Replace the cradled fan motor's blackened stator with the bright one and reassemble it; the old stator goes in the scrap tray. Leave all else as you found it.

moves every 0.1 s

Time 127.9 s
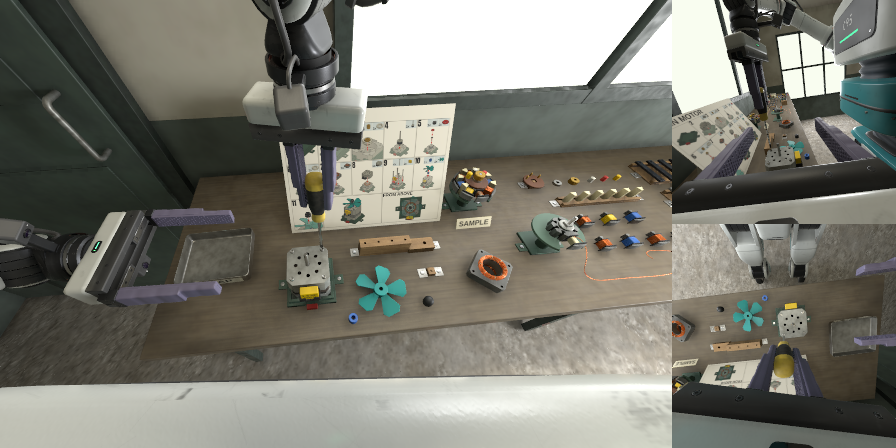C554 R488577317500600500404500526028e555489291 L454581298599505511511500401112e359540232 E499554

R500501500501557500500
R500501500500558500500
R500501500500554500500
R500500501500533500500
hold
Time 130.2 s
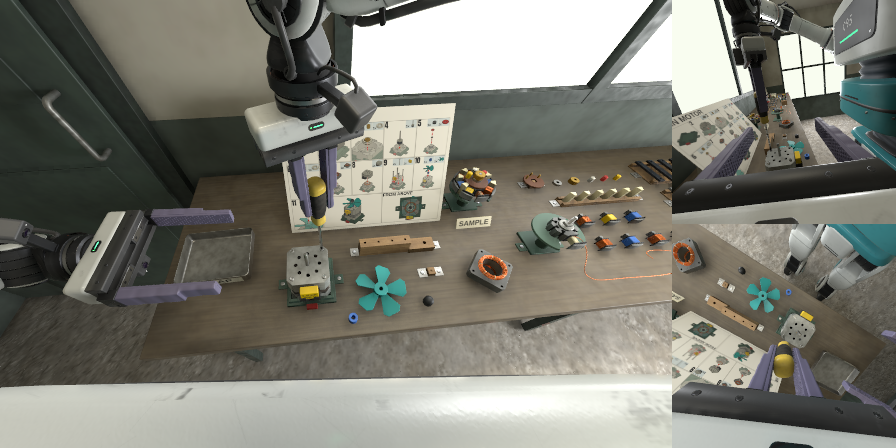C554 R488580317501600500412501453028e558495296 L454581298599505511511500401112e359540233 E499554

R500503501499441501500
R500503501499441501500
R500503500499441501500
R500503500499441501500e505513506
R500503500499441501500
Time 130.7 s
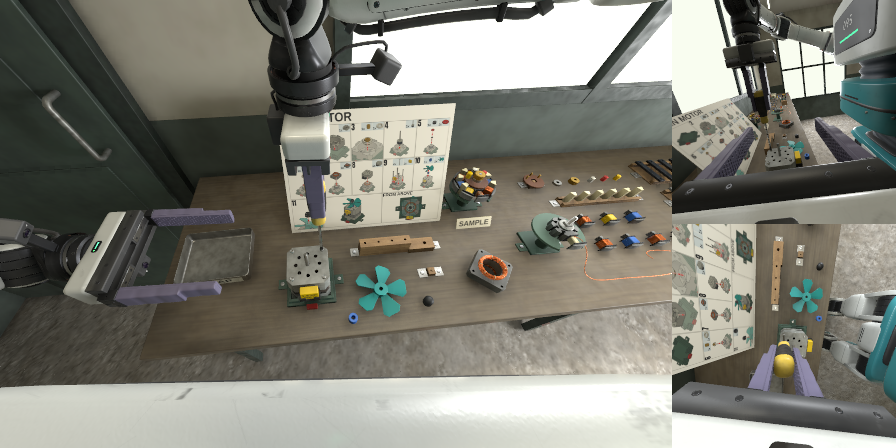C554 R489580318501600500514500401028e561503300 L454581298599505511511500401112e359540233 E499554

R499503500499441501500
R499503500499440501500
R499503500499440501500
R499503500499441501500e502512504
R499503500499441500500
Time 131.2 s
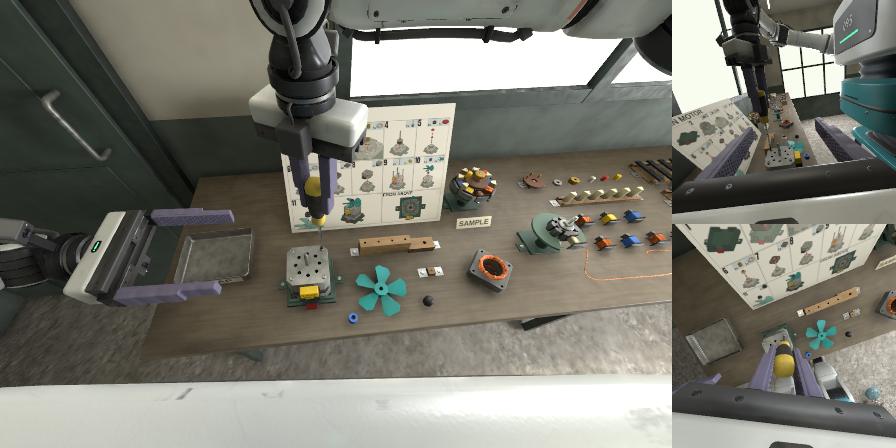C554 R488580318501600501592500460028e562510303 L454581298599505511511500401112e359540232 E499554

R499503500499441500500
R499503500499441500500
R500503500499441500500
R500503499499441500500e501510503
R500503499499445500500
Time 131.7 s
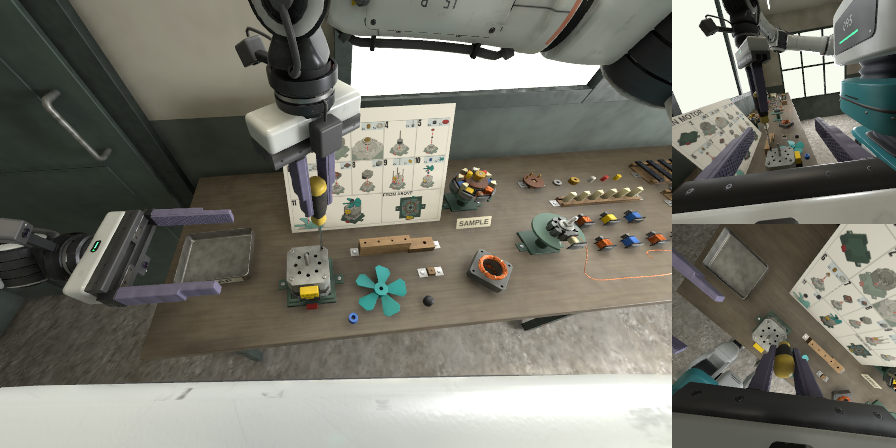C554 R488580318500600501569499572028e562515304 L454581298599505511511500401112e359540232 E499554

R500503500499465500500
R500503500
hold
hold
R500500500500505500500
